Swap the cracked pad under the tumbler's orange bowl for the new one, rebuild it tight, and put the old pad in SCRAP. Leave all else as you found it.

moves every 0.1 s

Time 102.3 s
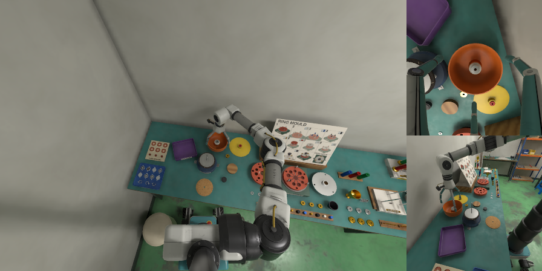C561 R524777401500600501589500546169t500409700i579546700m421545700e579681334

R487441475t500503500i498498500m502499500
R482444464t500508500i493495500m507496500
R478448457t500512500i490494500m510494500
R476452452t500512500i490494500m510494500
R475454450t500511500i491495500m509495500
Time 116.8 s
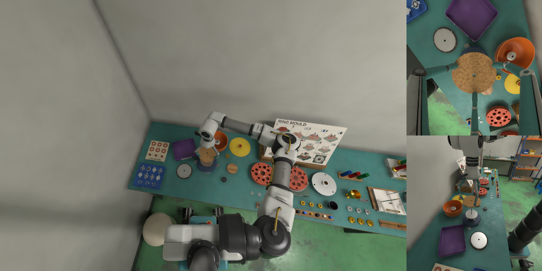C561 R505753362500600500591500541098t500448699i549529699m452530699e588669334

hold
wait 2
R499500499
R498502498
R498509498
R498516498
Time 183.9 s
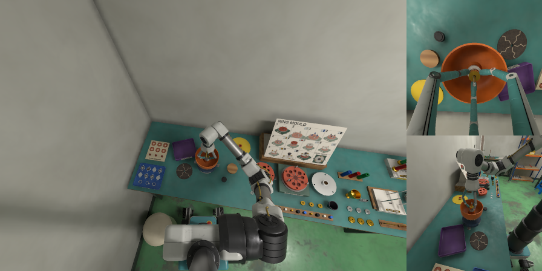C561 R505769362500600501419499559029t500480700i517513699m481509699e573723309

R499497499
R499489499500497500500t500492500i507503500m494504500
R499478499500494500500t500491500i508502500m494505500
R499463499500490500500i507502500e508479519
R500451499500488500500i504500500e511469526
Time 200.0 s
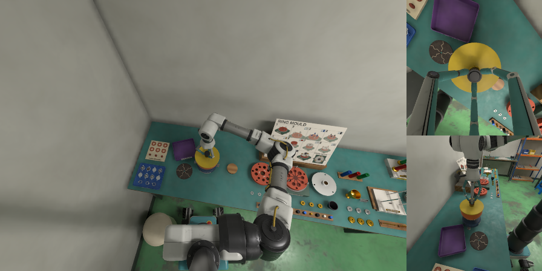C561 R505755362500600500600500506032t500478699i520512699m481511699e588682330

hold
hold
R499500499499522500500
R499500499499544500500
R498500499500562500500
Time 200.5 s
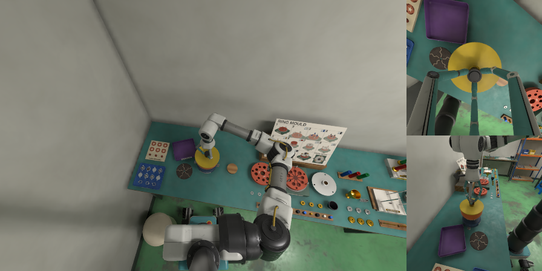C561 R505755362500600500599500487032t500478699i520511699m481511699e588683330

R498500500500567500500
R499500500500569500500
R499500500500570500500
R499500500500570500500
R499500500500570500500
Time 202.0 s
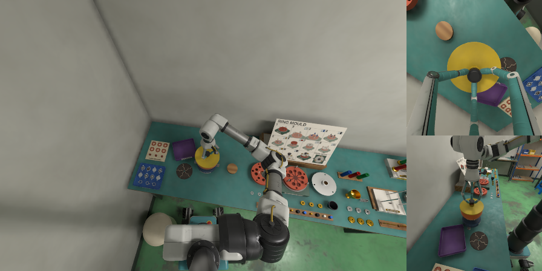C561 R505756362499600500400499504032t500478699i520512699m481511699e585698325

R500500498500548500500
R500500499500527499500
hold
hold
hold
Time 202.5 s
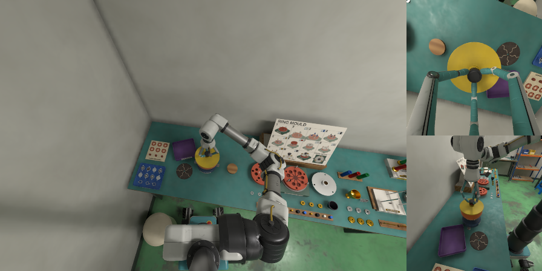C561 R505756362500600500407500537032t500478699i520512699m481511699e584701323

Ri483490494m517489494
R500500499500498500500t500506498i491495497m509494497
R500500499500497500500t500499500i499500500m500499500
R500500499500484500500i501500500m499500500
R499499499500463500500t500498500i501500500m499501500
R499499499500443500500t500498500i502500500m499501500
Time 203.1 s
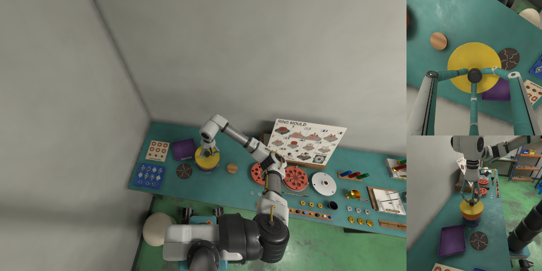C561 R506756362500600500401500514037t500476699i522513699m478511700e584700324

R498498499500433500500t500497500i502500500m499502500
R498498498500429500500t500497500i503502500m498502500
R498498499500428500500i502501500
R498498499500428500500
R499498499500428500500t500499500m499501500
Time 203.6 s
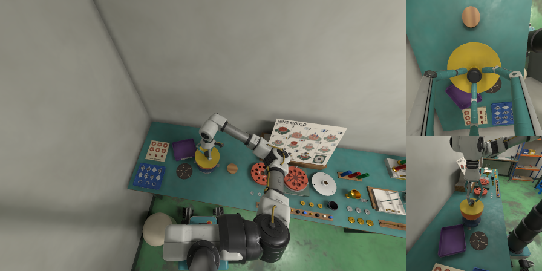C561 R505756362500600500435500424043t500473699i525514699m476514700e586693327

R499498499500428500500
R499499499500427500500t500499501
R499499499500427500500
R499499499500428500500
R499499499500428501500
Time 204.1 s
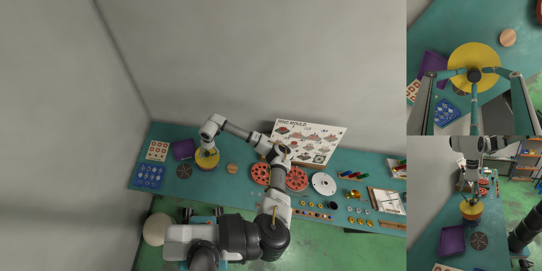C561 R505756362500600500532499405044t500472700i525514699m476514700e587687329

R499499499500428500500
R499499499500428500500
R499498499500428500500
R498499499500428500500
R499499499500427500500
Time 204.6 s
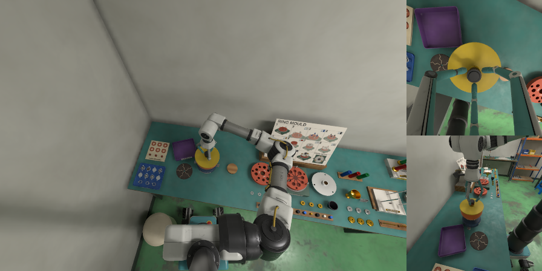C561 R505756362500600500595500468044t500472700i525514699m476514700e588681331

R499499499500427500500
R499499499500427500500
R499498499500428500500
R499499498500428500500
R499499499500428500500
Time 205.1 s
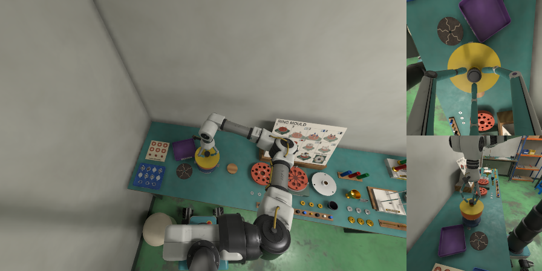C561 R505755362500600500569500572044t500472700i525514699m476514700e588677332

R499499499500428500500
R499499499500428500500
R499499499500428500500
R499499499500428500500t500506500i496497500m505497500
R499499499500427500500
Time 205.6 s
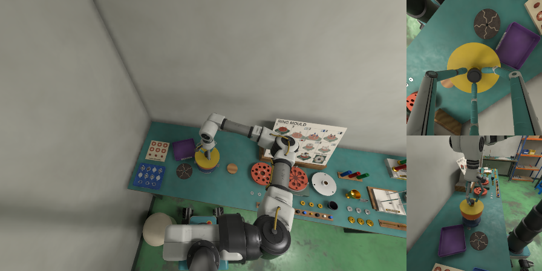C561 R505756362500600500474500597039t500475700i523513699m478513700e588673333

R499498499500440500500t500506500i496498500
R499498499500463499500t500501500i496498500m501500500
R499499499500496499500i496498500
R499499499500530500500t500505499i497497499m505497499
R499500499500554500500t500511497i492494497m512493497
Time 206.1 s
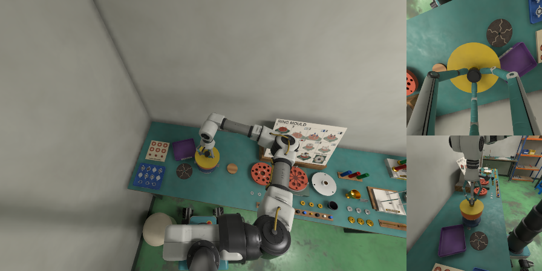C561 R505755362500600500454500589034t500477700i520511700m480512700e588671333

R500500499500567500500t500513496i488494496m514491495
R499499499500571500500m512491496
R499499499500573500500i486494496m511490496
R499499499500573500500
R499499499500573500500
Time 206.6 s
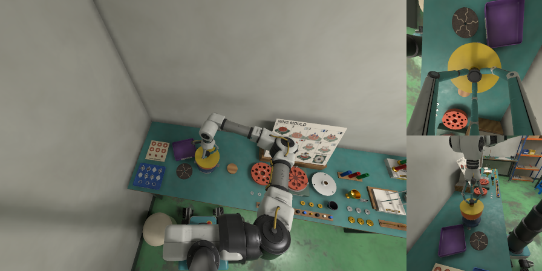C561 R505756362500600500541500591032t500478699i520511699m481512700e588675332

R499499499500573500500i485494495m512489495
R499499499500573500500t500512496
R499499499500573500500i485494495m513489495
R499499499500573499500i485493495
R499499499500573500500t500513497
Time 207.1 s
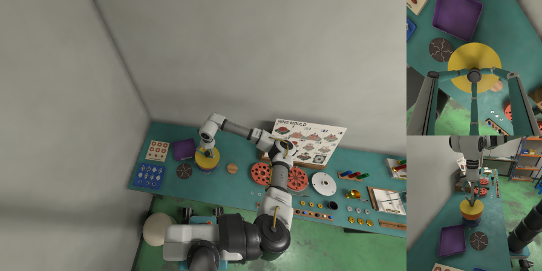C561 R505756362500600500600500501032t500478699i520511699m481511699e588679331

R499499499500573500500i484493495m514489495
R500499499500573500500
R499499498500573500500t500514496m515488494
R499499498500573499500i483493495
R499499498500573499500m516488494
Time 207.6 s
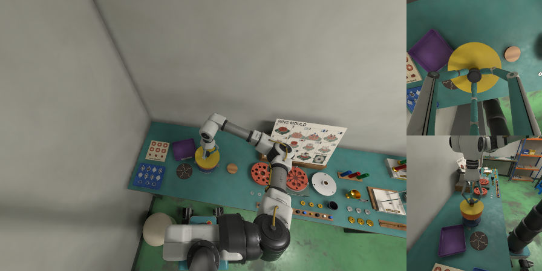C561 R505756362500600500552500415032t500478699i519511699m481511699e588684329

R499499498500573500500i483492494
R499499498500573500500t500515496
R499499499500573500500
R499499498500573500500
R499499499500573500500
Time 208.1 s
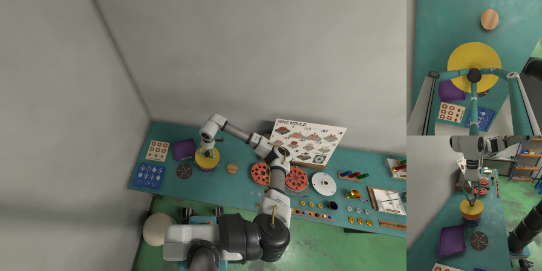C561 R505756362499600500453500412031t500478699i519511699m480511699e587690327

R499499499500572500500
R499499499500572499500
R499499499500573499500
R499499499500573500500
R499499499500573500500
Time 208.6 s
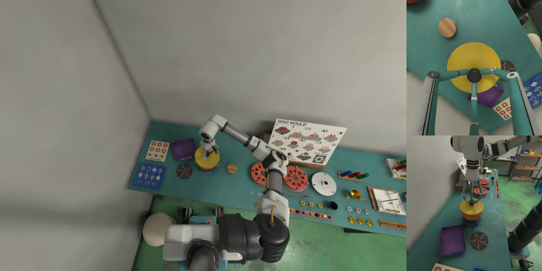C561 R505756362500600500400500494031t500478699i519511699m480511699e585697325

R499499499500561500500
R499499499500539500500
hold
hold
hold
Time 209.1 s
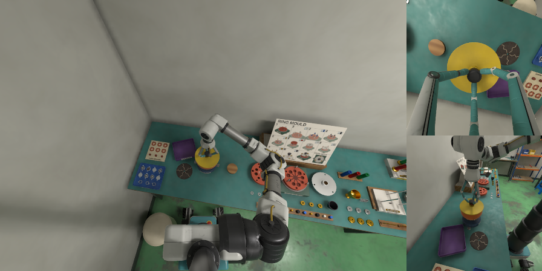C561 R505756362500600500407499538031t500478699i519511699m480511699e584701323

hold
R499499499500498500500t500511497i487493496m513490495
R499499499500493500500t500504499i496498499m504497499
R499499499500474500500t500499500i501500500m499500500
R499499499500453500500t500499500i501500500m499501500
R499499500500437500500t500498500i502500500m499501500
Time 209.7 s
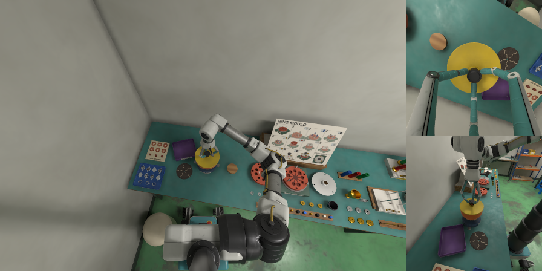C561 R505756362499600500401499515035t500477700i520513699m478511700e585699324

R499499499500430500500t500498500i502501500m499502500
R499498499500428500500t500495500i504502500m497503500
R499499499500427500500i504502500
R499499499501428500500t500497500i502501500m498501500
R499499499500428500500i501500500
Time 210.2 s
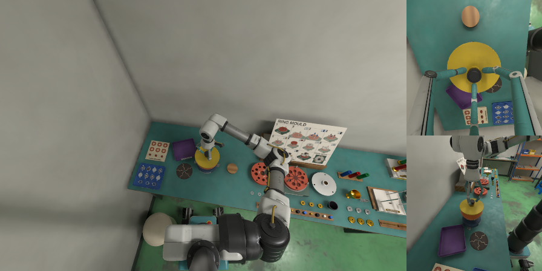C561 R505756362500600500434499425045t500471700i525515699m475514700e587692327

R499499499500428500500
R499498499500427500500
R499499499500427500500
R499499499500427500500
R499499499500428500500
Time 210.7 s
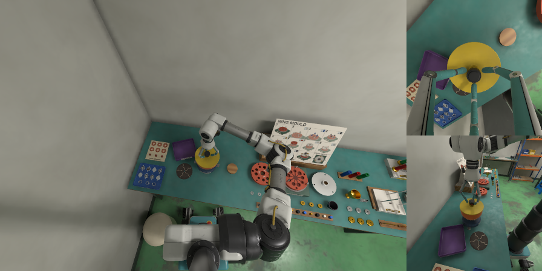C561 R505756362500600499531499405045t500471700i525515699m475514700e587686329

R498499499500428500500
R499499499500428500500
R499499499500427500500
R499499499500427500500
R499498499500427501500
